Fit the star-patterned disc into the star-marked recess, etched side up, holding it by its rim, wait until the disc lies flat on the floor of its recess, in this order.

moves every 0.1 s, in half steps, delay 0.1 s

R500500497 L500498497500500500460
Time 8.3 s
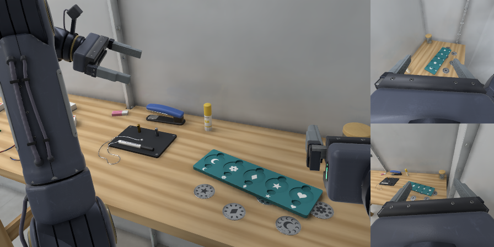C530 R548556331527526593596496473110e486522215 L464568436593535493487515402110e435523370

L507512490499498502460
L519536477499496504460
L531556466497492508500
L539570459496490509467
L541576456496488512500
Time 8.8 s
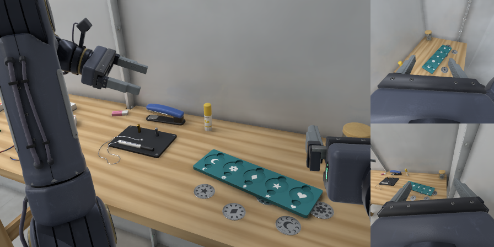C530 R548556330527526593596496473110e486522215 L470579430592539497492512401072e438521365

R498498499 L544580455495488514500
L543582457495488514500
L543582460495486514500
L544582462494486515500
L544582462494486515500
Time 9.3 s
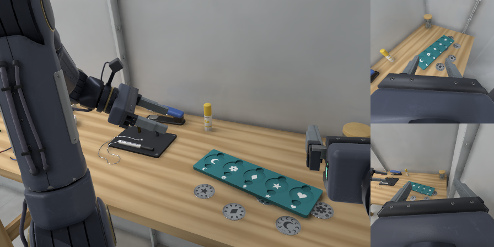C530 R548556330527526593596496473110e486522215 L483602419586550506503507400067e440519359

L544584465494484515500
L546586469493482517500
L545582475492480519500
L542580478492480519500
L535568485494482518500
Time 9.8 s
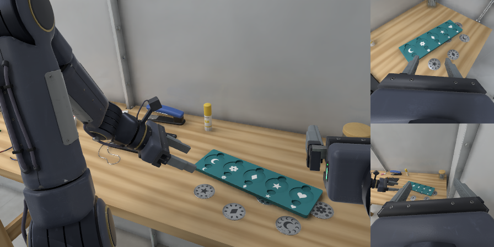C530 R548556330527526593596496473110e486522215 L496626411575564516519502402067e437521365

L529556494493484517500
L523544499494484515500
L516534502496488512500
L508520499498494506500
L503506500499496502500
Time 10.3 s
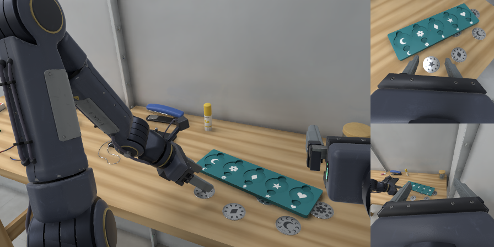C530 R548556331527526593596496473110e486522215 L502637411565573521530500405067e437525374

hold
hold
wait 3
L498496499
hold
hold
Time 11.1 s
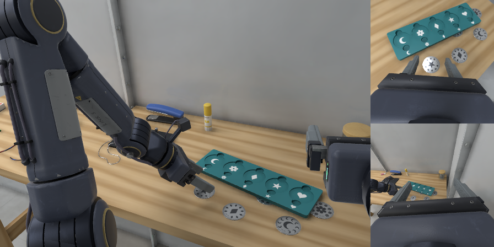C530 R548556331527526593596496473110e486522215 L502637411565573521531500405067e437525374

L500502497
L500510497
L501520498e492516529
L500526500e492520536
L498524499e496518534
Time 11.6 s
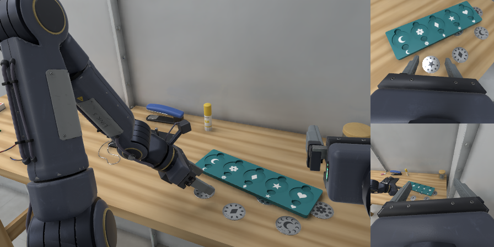C530 R548556330527526593596496473110e486522215 L502640411565573521531500405067e436527379

L500518497
L498514499
L498508499
hold
hold
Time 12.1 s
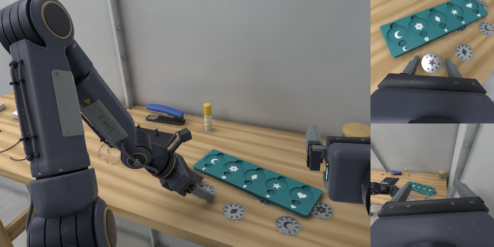C530 R548556331527526593596496473110e486522215 L502645411565573521531500405067e436530384

hold
L500500500500500500477
hold
hold
hold
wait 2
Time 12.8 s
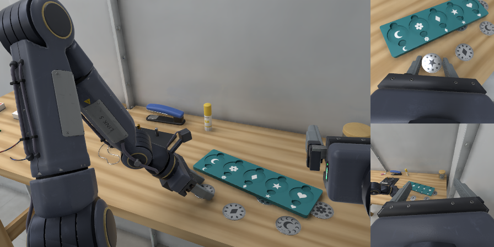C530 R548556331527526593596496473110e486522215 L502645411565573521531500405054e436530384

L500494497
L500488497
L498476499
L498462499
L498464499
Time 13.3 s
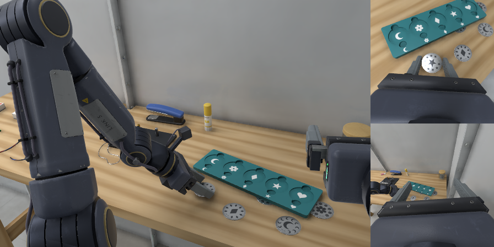C530 R548556331527526593596496473110e486522215 L502641411565573521531500405054e436526377

hold
L500496500
hold
hold
L512494496500510500500
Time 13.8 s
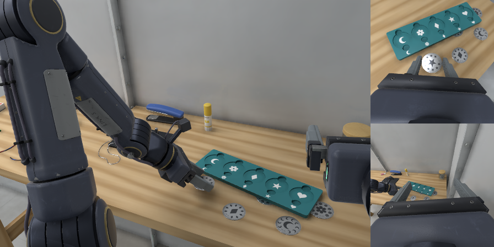C530 R548556331527526593596496473110e486522215 L502638411565573521531500405054e436525375

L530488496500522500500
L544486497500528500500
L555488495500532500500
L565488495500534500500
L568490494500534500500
